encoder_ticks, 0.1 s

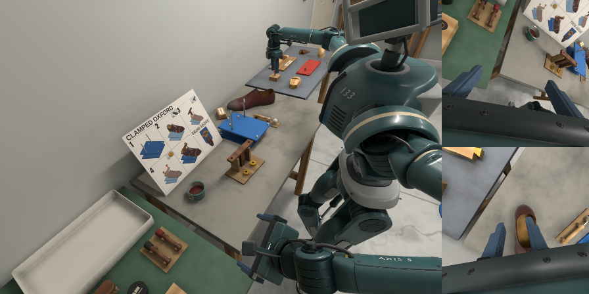R joints 55 87 -53 69 -95 97 132, 341 -655 1035, -10 -1 -100, -48 88 4, 35. L joints 54 121 -74 122 -35 38 -38, 332 412 1077, 56 -48 -68, -29 -88 38, 110. Torso joints 468. Base. Camera 296 684 1634, 23 -71 -66, -97 -23 -9
2676,3036,1447,2831,967,3148,3555,35,2667,3422,1203,3440,1645,2476,1619,110,468,0,0,2048

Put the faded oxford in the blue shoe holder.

2702,2930,1455,2800,889,3174,3643,71,2668,3423,1202,3440,1646,2476,1618,110,468,0,0,2048
